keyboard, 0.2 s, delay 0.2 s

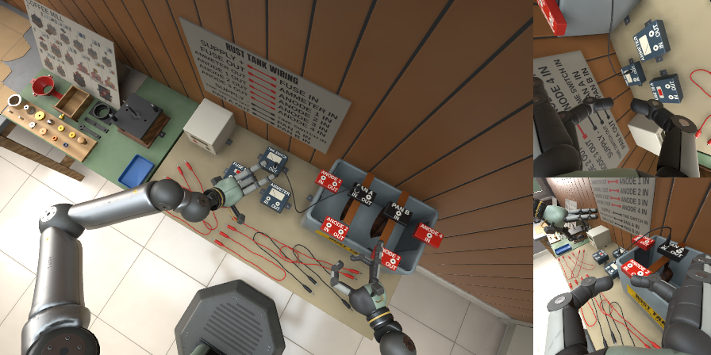R 205 882 19, -37 34 86, 93 4 38, 22, tips 0 -21 129, 23 99 133, 0 19 131, -23 103 129. L -64 958 244, 52 74 44, -70 66 -29, 22, tips 0 20 129, 23 -103 129, 0 -19 130, -23 -103 129. Base. Camera 1969, -1 96 27, 100 1 0

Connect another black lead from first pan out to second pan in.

L> a1 x1
